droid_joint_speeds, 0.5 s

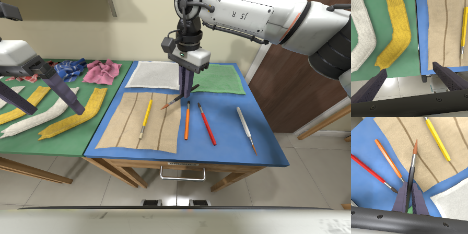R joints 101 13 -90 74 -80 96 -71, 508 -36 872, 0 0 -100, 73 68 0, 13. L joints -19 120 33 114 120 -88 37, 370 340 928, 0 0 -100, 0 -100 0, 128. Torso joints 216. Base. Head 0 52. Camera 145 0 1178, 62 0 -78, 0 -100 0

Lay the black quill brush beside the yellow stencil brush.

[-0.03, -0.26, 0.04, -0.05, -0.02, -0.01, -0.42, 0.92, 0.00, 0.00, 0.00, 0.00, 0.00, 0.00, 0.00, 0.00, 0.000, 0.000, 0.000, 0.000, 0.00, 0.00]
